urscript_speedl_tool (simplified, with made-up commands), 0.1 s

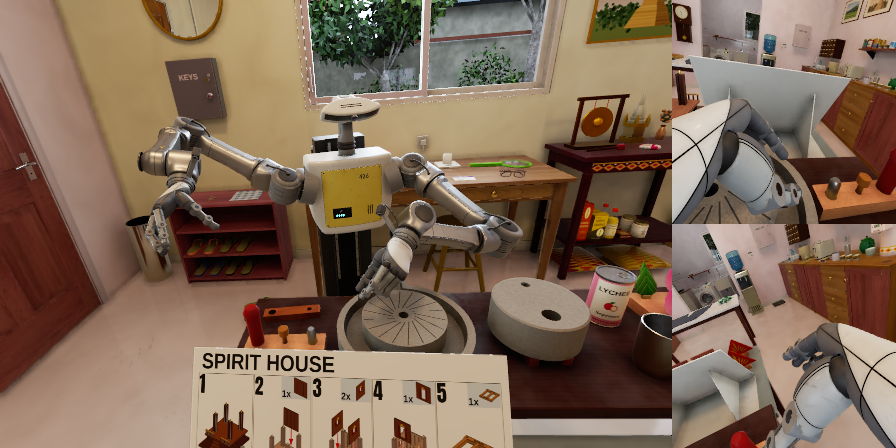R -347 287 648, 62 62 -49, -62 0 -79, 104, tips 9 -10 133, 25 112 135, 7 113 135, -11 113 131. L 28 430 595, -72 67 -19, -6 21 97, 20, tips 14 -25 134, 16 -75 136, 7 -47 80, -11 -44 71. Base. Camera 570, -3 41 91, 100 7 0

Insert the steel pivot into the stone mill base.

right: speedl(in_tool([-0.069, 0.020, -0.003, 0.03, -0.15, -0.02]), a=5)
right: rq_move(0)
right: set_thumb([0.000, 0.000, 0.000])
right: set_index([0.000, 0.000, 0.000])
right: set_middle([0.000, 0.000, 0.000])
right: set_ring([0.000, 0.000, 0.000])
left: speedl(in_tool([0.086, -0.050, 0.218, -0.65, -0.12, 0.14]), a=5)
left: rq_move(207)
left: set_thumb([0.000, 0.000, 0.000])
left: set_index([0.000, 0.000, 0.000])
left: set_middle([0.000, 0.000, 0.000])
left: set_ring([0.000, 0.000, 0.000])
set_base([0.000, 0.000, 0.00])
